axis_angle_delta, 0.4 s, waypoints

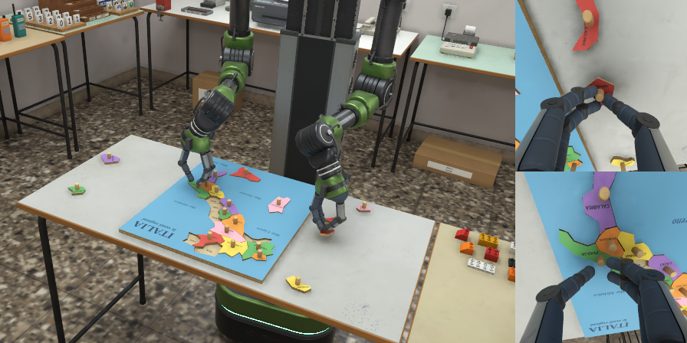R 384 -216 51, 10 7 -99, 10 99 8, 16, tips 0 -17 146, 12 16 146, -12 16 146. L 445 188 43, 0 0 -100, 41 91 0, 3, tips 0 10 145, 12 -13 147, -12 -7 146. Base. Camera 1589 337 828, -83 -25 -49, -33 94 6

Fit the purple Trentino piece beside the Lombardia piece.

right position: -1.7 -10.6 2.1; rotation: -0.46 0.63 0.62 2.8; gripper: 1.7; thumb: 0.0 0.0 0.0; index: 0.0 0.0 0.0; middle: 0.0 0.0 0.0
left position: 0.1 -10.0 4.0; rotation: -0.21 0.29 0.93 2.6; gripper: 0.0; thumb: 0.0 -0.2 0.0; index: 0.0 0.3 -0.1; middle: 0.0 0.0 0.0
